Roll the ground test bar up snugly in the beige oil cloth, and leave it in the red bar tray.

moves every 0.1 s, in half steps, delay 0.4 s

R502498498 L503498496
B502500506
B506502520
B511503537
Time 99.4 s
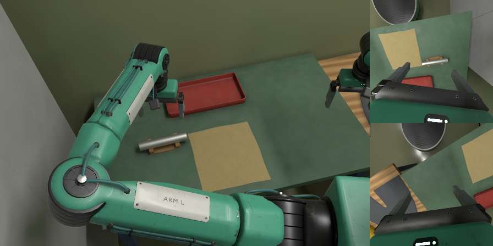C553 R608700407500600500401500511110e698659385 L470693400499600500401499510110e446634310

B515504551
B518505558
B518506558
L503496496 B515505550
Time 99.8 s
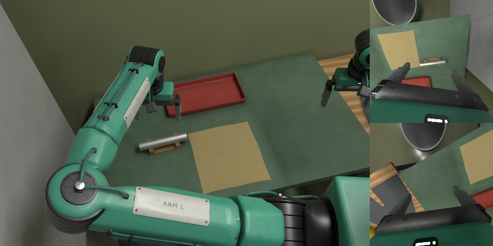C553 R603700409500600501400500507110e695659389 L465693396499600500400499506110e445634307

B510503536
B505501518
hold
R507498497
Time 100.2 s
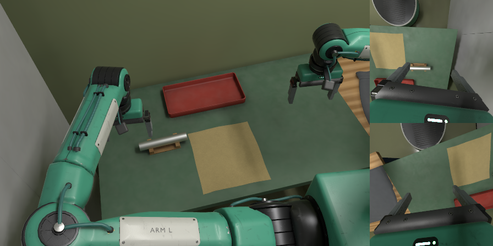C553 R579700416500600500400500490110e674659411 L445694380500600500401500489110e441634289

hold
hold
hold
R502498498
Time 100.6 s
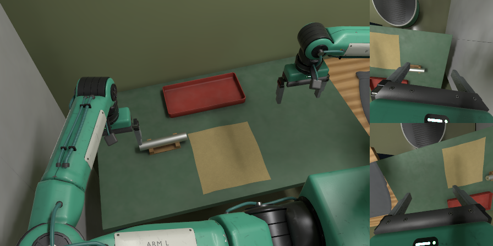C553 R573700417500600500401500486110e666659418 L441693374499600500401499485110e441634281

L501502496500502500500
L495510495502506498500
L489520496503508496500e487534496
L485528495503510494500e482548497
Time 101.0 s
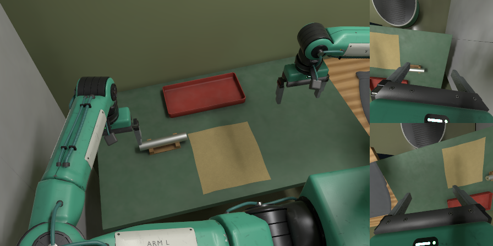C553 R573700417500600500401500485110e665659418 L441693374500600500401499485110e441634281

L484538497503514492500e482552499
L486546502505520493500e480564501
L489554506505524493500e479572506
L494562513506526491500e479576517
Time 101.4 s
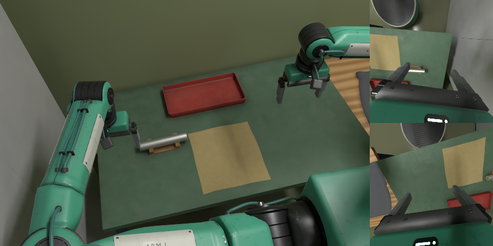C553 R573700417500600500401500486110e665659418 L439697374502600501401502489110e440638280

L501566520506530491500e479582525
L509570532505536493500e480588535
L519570542505542495500e482584546
L528568550507544497500
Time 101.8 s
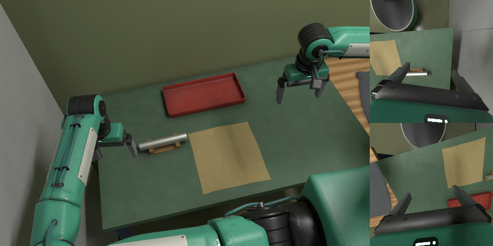C553 R573700417500600500401500486110e665659418 L435708375509600503400508505110e436650280

L537564557506546499500
L542556564506550501500e493568576
L547546569506552503500e498548581
L548534571507552505500e503534588
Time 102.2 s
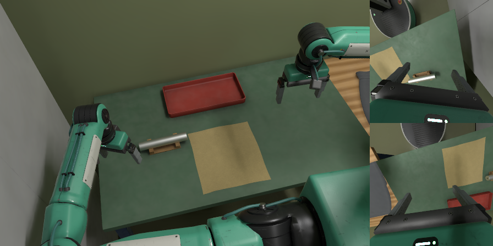C553 R573700417500600500401500486110e666659418 L437724383516599504407514533110e432667287

L549528567505550507500e506524584
L548520565505548509500e510518585
L544510562504544511500e512510581
L539504556504540513500e514502573
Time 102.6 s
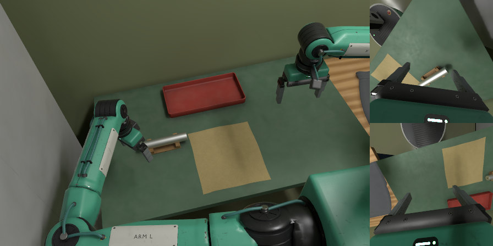C553 R573700417500600500401500486110e666659418 L446736398516599502426511566110e431680302

L534500549504536513500e513496563
L528496539502532511500e513492555
L521494532503526509500e511492542
L516494523503518507500e510494536
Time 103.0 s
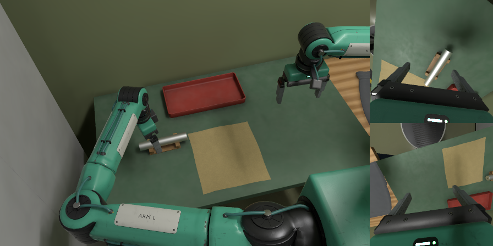C553 R573700417500600500401500486110e665659418 L455740412509600499453505588110e433684319

L512494514501512504500e508498526
Le504498513
hold
L502498498
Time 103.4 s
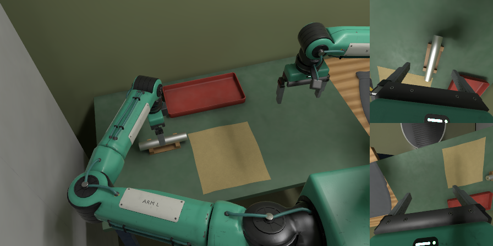C553 R573700417500600500401500486110e665659418 L460740421502600500474501596110e435682330

hold
L502498498500500502500
L503506496500500502460
L503524496500498500460
L503544494500498500460
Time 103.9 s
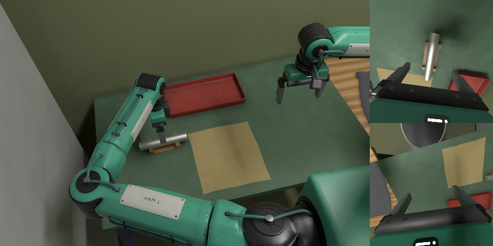C553 R573700417500600500401500486110e665659418 L461740423501600500477500597110e436681333

L505558495500498502500
L505560495
L503554496502498500460
L502544498502500500477
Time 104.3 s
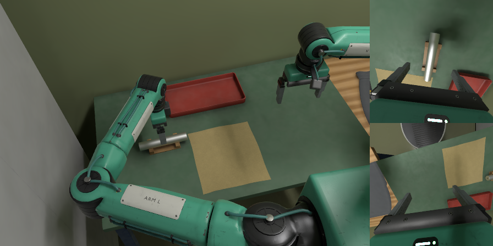C553 R573700417500600500401500486110e665659418 L461742422500600500477500597110e436682333

L502540498
L502528498500500500500
L502512498
hold
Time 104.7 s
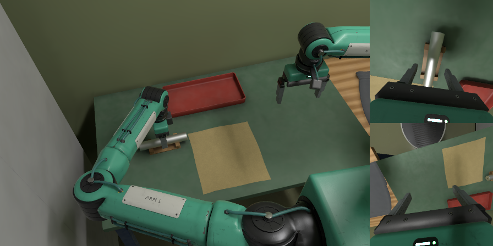C553 R573700417500600500401500486110e665659418 L462755422499600500475500597064e437686333

hold
L503496496500500500460
L502496498500500500460
L500496498500500500460
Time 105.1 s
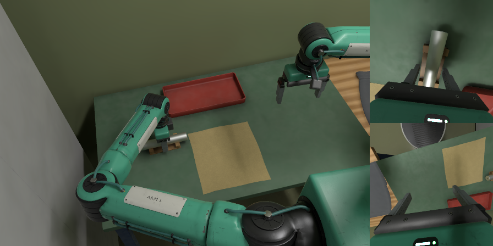C553 R573700417500600500401500486110e665659418 L462762422499600500476500597060e437689334

L502498498500500500467
hold
hold
hold
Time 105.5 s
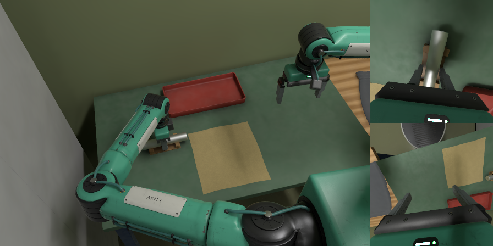C553 R573700417500600500401500486110e665659418 L462762422500600500476500597033e437689334

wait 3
L503496496
hold
hold
L505494497
hold
hold
R506514491500500500460 L503470496e499486504
R507530483500500500460 L505444497
R508544475500498500460 L513420496
R509554469 L530412489
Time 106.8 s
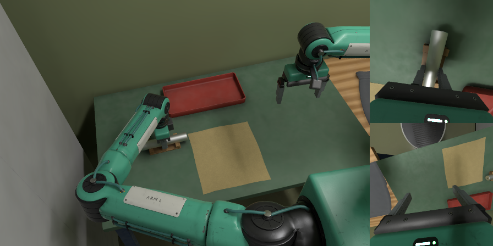C553 R573700417500600500401500486110e665659418 L462762422500600500476500597032e437689334

R507558469500498500500 L558438480
R507560469500498502460 L582474470502502500500
R509560471500498502460 L596498464500504500500
R507560471500498500460 L596502464
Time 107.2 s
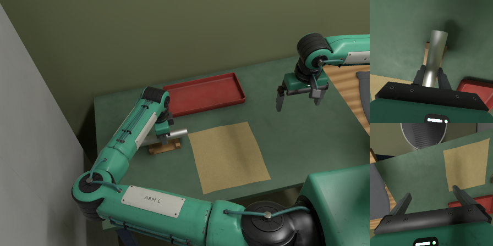C553 R574708414501600500401501485110e666662419 L463751421500600499475500597032e436685333

R507560469500498500480 L596502464500502500500e510504526
R507558469 L596504462
R509558469500498500500 L598502462500504500500
R507558469 L598504462
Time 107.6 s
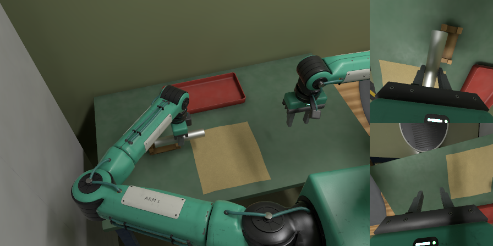C553 R575721407500600500401500483033e667670419 L481748414499600500477500597032e436685333

R507560469500498500500 L596504462
R507556471 L594504462498502498500
R506548475500498500500 L585502466
R505536481 L570500474500502500500e523512541
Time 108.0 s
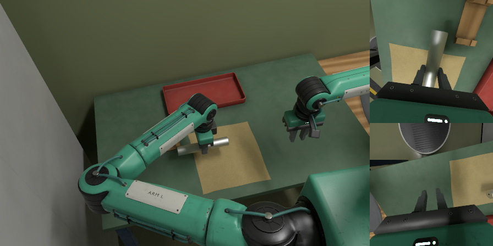C553 R576735401500600500402500482023e667677419 L501750407499600500479499598032e438687338

R504518489 L542498483e514504525
Le505500509
hold
R501498496
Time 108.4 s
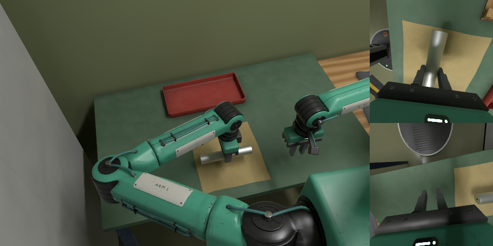C553 R577746396500600500402500481023e667684419 L520753400499600500479500598032e443691347

hold
hold
hold
hold
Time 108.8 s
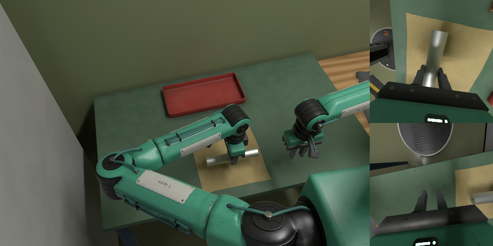C553 R577748395500600500402500481023e666686418 L523754398499600500480500598032e445692350

hold
R505498497
hold
R505496497
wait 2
L498508500
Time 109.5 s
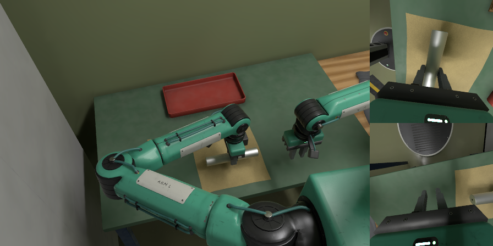C553 R577748395500600500402500481023e666686418 L523754399499600500480500598032e445692350

L495526503
L495530503
L500524502
L502522498
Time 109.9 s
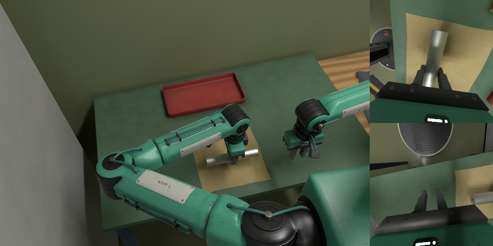C553 R577748395500600500402500481023e667686418 L523754399499600500480500598032e445692350

L503524496500498500518
L501514496
L501502496500500500500
hold
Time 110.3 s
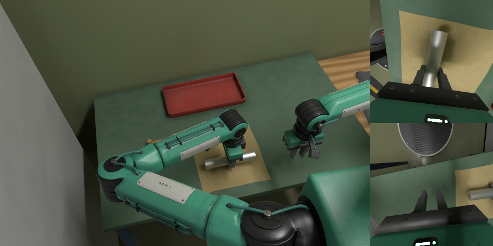C553 R577748395500600500402500481023e667686418 L522761400499600500480500598032e445695349

hold
hold
hold
L502472498
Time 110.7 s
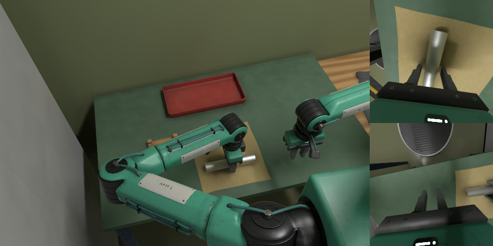C553 R577747395500600500402500481023e667686418 L522765399500600500479500598050e446697349

L500448498500498500473
L497442491500488500500
L493452484500476500500e490474490
L484474475500460502500
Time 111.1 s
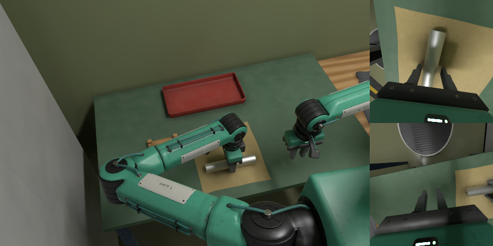C553 R577748395500600500402500481023e667686418 L522765399500600500479500598050e446697349

L477492470500448502500
L476500465500444500500
R500500498 L478500466500444500500
R489502492 L478502466500444500500
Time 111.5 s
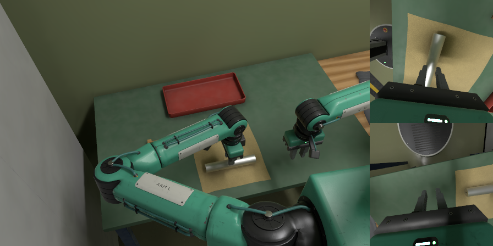C553 R577748395500600500402500481023e667686418 L521754398500600500471500596023e444692347

R476506486 L477502468500444500500
R463512479 L475502467498444500500
R453514476 L478500466498444500500
R448516473 L478500466500444500500
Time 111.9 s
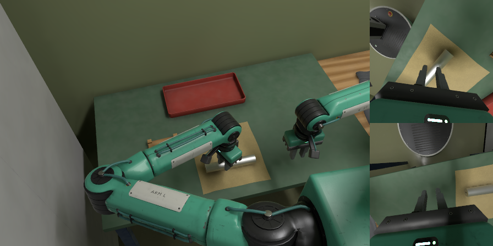C553 R577748395500600500402500481023e666686418 L515754391499600500435499576023e440691339

R446516470 L477502468500446500500
R448516471 L477502468500444502500
R452514473 L478500466500444502500
R459512479 L479500468500448500500
